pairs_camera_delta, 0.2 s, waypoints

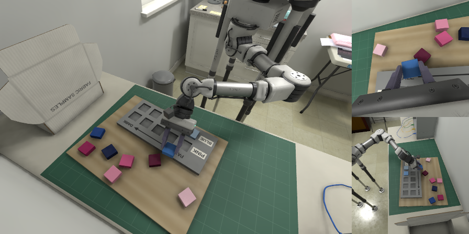R -20 108 567, -31 93 22, -90 -35 24, 43. Base. Camera 587, 6 -64 -76

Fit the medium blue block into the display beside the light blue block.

position x=-5 y=-47 z=+36 rotation rx=+0.5 ry=+1.8 rz=+1.8 grip=-10 | base forward=+0 left=+0 turn_left=+0.0
